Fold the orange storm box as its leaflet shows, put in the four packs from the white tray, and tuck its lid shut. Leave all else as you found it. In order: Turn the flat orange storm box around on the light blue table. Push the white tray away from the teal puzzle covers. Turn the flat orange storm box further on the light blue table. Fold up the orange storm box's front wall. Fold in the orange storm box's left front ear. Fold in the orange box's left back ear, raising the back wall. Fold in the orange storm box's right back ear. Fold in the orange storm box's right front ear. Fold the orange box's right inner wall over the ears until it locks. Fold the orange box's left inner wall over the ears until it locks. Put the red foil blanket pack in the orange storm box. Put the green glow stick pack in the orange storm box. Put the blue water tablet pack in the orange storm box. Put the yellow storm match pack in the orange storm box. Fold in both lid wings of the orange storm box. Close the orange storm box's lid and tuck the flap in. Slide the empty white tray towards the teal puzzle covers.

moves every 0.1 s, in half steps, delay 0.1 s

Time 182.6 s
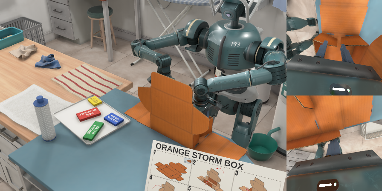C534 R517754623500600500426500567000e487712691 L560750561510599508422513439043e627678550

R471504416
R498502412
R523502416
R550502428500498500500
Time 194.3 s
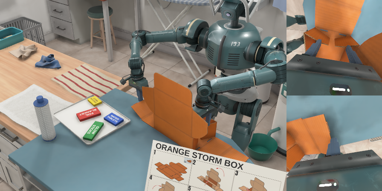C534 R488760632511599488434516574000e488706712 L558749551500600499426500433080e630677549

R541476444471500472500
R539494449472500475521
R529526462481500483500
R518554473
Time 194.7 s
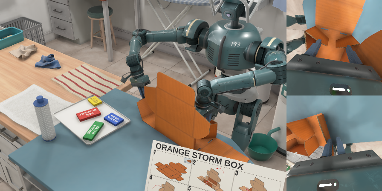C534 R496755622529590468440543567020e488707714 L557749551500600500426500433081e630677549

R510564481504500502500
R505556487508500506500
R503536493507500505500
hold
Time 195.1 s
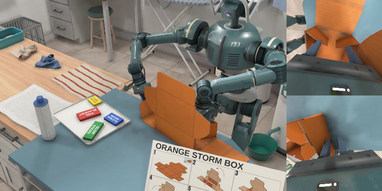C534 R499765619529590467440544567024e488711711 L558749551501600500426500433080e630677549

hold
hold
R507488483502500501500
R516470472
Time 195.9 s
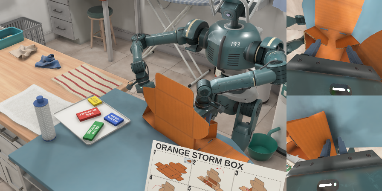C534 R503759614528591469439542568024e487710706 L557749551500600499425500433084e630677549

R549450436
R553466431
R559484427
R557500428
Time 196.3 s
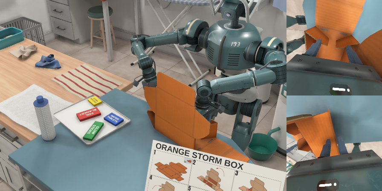C534 R513748603528591469439542568024e486707693 L558749551501600500426501433080e630677549

R537508453
R513508479 L506542501507500494500
hold
hold
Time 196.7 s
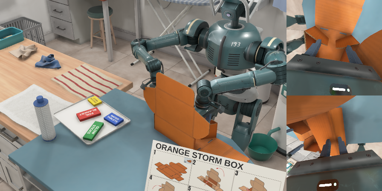C534 R521747594528591468439542567024e487708683 L557749551500600500426500433081e630677549

hold
R499516493504504510500
R498528488508506523500
R498538488511506531500
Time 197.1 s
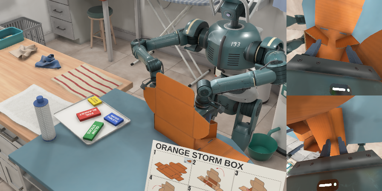C534 R521747594525591468439541568024e487708682 L557749551500600500426500433081e630677549

R496544490510506533500
R498548490510506533500
R498548490510504533508
R501546487508504532500
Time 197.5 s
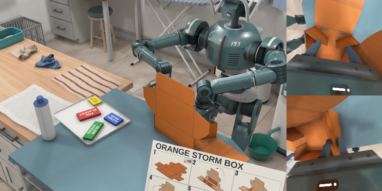C534 R521753593503596473435522573025e488706675 L557749551500600500426500433081e630677549

R502546486508502532500
R498536490508502532500
R497534492507500529500
R493528495507500525500
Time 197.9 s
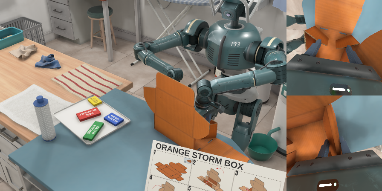C534 R521760592480596479433502574034e491706665 L557749551500600500426500433081e630677549

R491518501505500519500
R494512499501500509500
R496508500494500498490
R493504501491500492490
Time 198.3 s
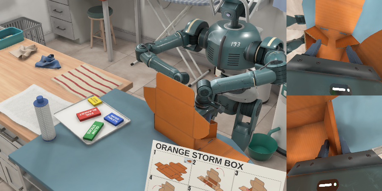C534 R520762592467592481434491574034e493705661 L557749551500600500426500433081e630677549

R491500501491500492467
R492498499494500493500 L508542501
R495502496498500499500
R499516493511500509500
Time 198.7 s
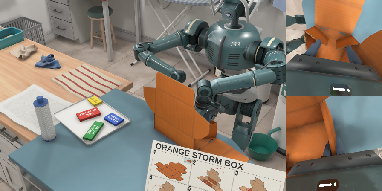C534 R519762594472593476433499575010e491706667 L557749551500600500426500433081e630677549

R497528497521500518500
R497530497519500517500
hold
hold
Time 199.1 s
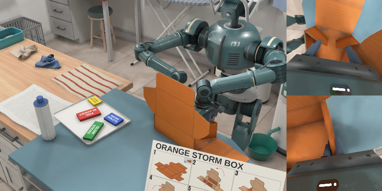C534 R519762594468593479433494574011e492706665 L557749551500600499426500433081e630677549

R497530497514502513500
R498534495514502513507
R498542495
R498552495513502510507
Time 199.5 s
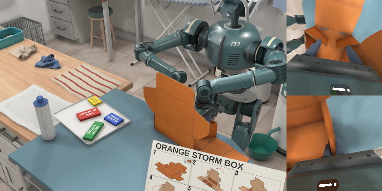C534 R519762594468592479433493574012e492706664 L557749551500600499426500433081e630677549

R498556495508502506507
R500560496509502504507
R500556496509500504507
R500556496507500503511
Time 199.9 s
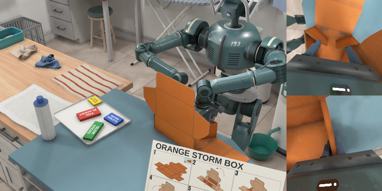C534 R519764594466592481433491574015e492706663 L557749551500600499426500433081e630677549

R501556494
R498552495
R496552494
hold
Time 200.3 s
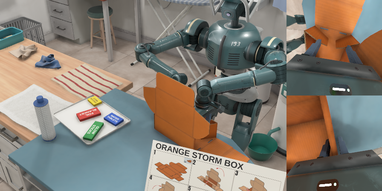C534 R519765594469593482432492573027e492707663 L557749551500600499426500433081e630677549

hold
R494530493502504510540 L514514502508502492460
R494514493504504510540 L523488501508504492460
R495502491508506508540 L531476494507514494460
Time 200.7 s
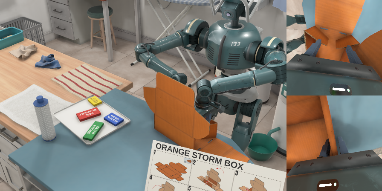C534 R520765594470594483432492573027e492707663 L558749551501600500426501433078e630677549

R499494493513506501540 L534472482503524499460
R503494493519506491540 L541486476502532501460
R511498489523506482500 L546498469502538501460
R518502488521506481500 L546504468500540500460
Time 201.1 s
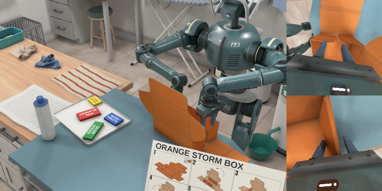C534 R520764593472596492433487573062e494706659 L565745548503600502417503445042e638676548

R518508488517504481500 L545508467500540500467e542506494
R515520491516504483500 L541512465500540500500e541506496
R509530493515504485500 L540514463500540500500e536510496
R506536496508502491500 L536520461500538500500e532514496
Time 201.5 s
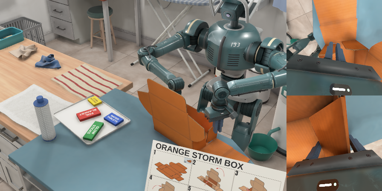C534 R523765590486599507434486574084e497707654 L575746541503600502404503471006e647677546

R503538499 L534522460499538502500
R500530500 L530524461499540502500
R499530502 L525528456500540500500
L523532456500540500500
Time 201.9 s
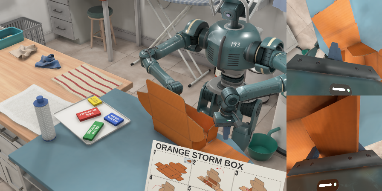C534 R524768590490599510434486574084e499709652 L582749533502600501400502500000e654680546

L523530456500540500500
L526530454500540500500
L524530454500538500500
L524530454499540502500
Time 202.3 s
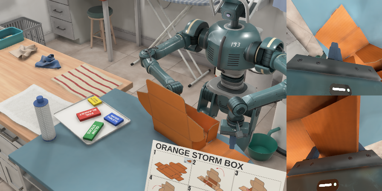C534 R524768590491599510434486574084e499709652 L588755524502600501404501528000e657685545

L522530453499540502500
L524530454500540500500
L523530456500540500500e504510500
L522532459499540502500
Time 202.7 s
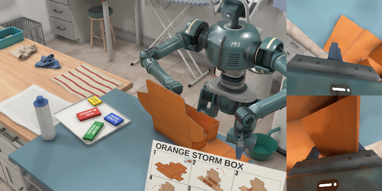C534 R524768590491599510434486574084e499709652 L594761515501600500416501555000e659689545

L518534462499536502500
L514544471500524500500
L508548482500512500500
L502534490
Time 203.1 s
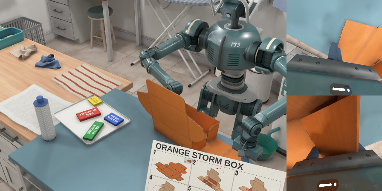C534 R524768590491599510434486574084e499709652 L598768508500600500432500573000e659692544

L498514495
hold
hold
R496514498501500498500
R493500497499498497497
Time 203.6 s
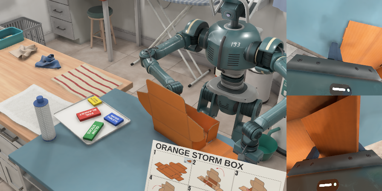C534 R524768590491599510434486574084e499709652 L599771507500600500433500574000e659694544

R487496499495498496500
R484498502493498497500
R486498503493500497497
R488498502492500499500
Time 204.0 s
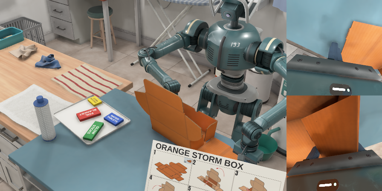C534 R522767590492599507433490574082e497709655 L599771507500600501433500574000e659694544

R488500502492500499497
R488502502493500497500
R489502500491500496500
R490502498489500495500
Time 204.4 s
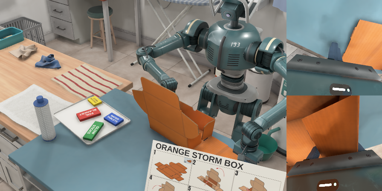C534 R520767591494600502433495574081e495709659 L599771507500600501433500574000e659694544

R492504499
hold
R499504497496500500497
hold
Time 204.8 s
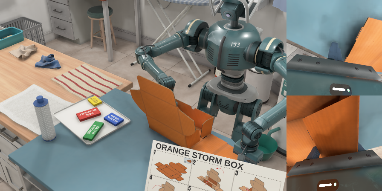C534 R519766591496600498433499574081e493709662 L599771507500600501433500574000e659694544

hold
R499506497
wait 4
R500508496507500505500 L497478497
R501512494515500506500 L496446500
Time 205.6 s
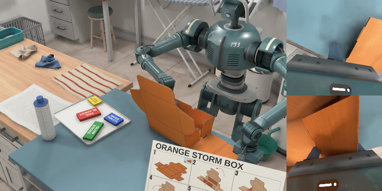C534 R519766591497600497433500574081e493709662 L599771507500600501433500574000e659694544

R503512493517500507500 L489432511500490500500
R503512497516500509503 L484442522498478499500
R503522497 L476458527499468497500
R501532498 L473468528501462498540
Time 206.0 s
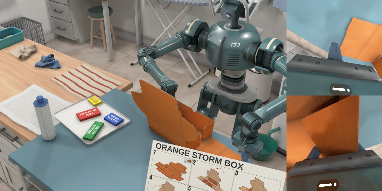C534 R519767590492599509434488574084e497708655 L596760509500600500428500569000e660689545

R500532500 L471474531501460498540e482476501
R500532500503500499500 L469478532501462498540
L469480532501462498540
L469480532503460499540
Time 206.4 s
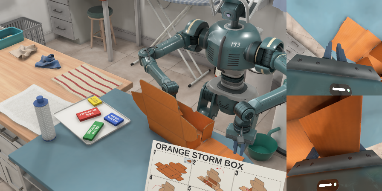C534 R519768590491599510434486574084e497709654 L591753516502600500411502546020e657684545

L467476532503460499540
L467478532501462498540
L467478532501460498540
L468480530501460498540
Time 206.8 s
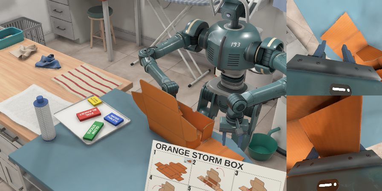C534 R519768590491599510434486574084e497709654 L585748524502600500402502520056e653681545

L468482530501460498540
L465484531501460498536
L463488530501460498500
L461490529501460498500
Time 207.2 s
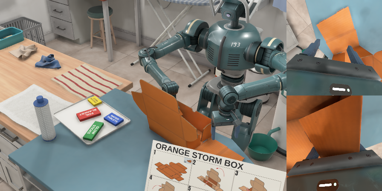C534 R519768590491599510434486574084e497709654 L578744531503600501401503490092e648678546

L460494528501462498500
L458498528501462498500e466486507
L458502528501460498500e464486509
L458504528501460498500
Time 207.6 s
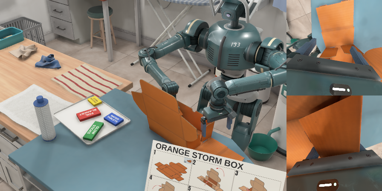C534 R519768590491599510434486574084e497709654 L570742538504600502407505463110e641676547

L456506527501460498500
L457510525503462499500
L461518525502470501500
L469522522500482500500
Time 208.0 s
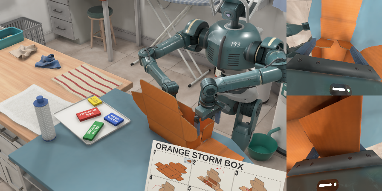C534 R519768590491599510434486574084e497709654 L562742544505600504422506438110e632675549

L479518513500492500500
hold
hold
hold
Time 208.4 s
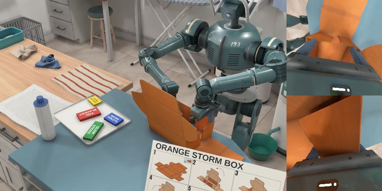C534 R519768590491599510434486574084e497709654 L558745548504600504428505431110e629676550

L493518495
L490532493500500500500
L490532493497500503500
L493528495496500505496
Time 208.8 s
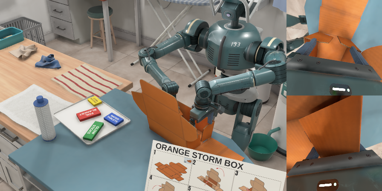C534 R519768590491599510434486574084e497709654 L557747547503600504428505431109e628677550

L493528497497502503500
L492530503501502498489
L491534507
L492538508503504497486
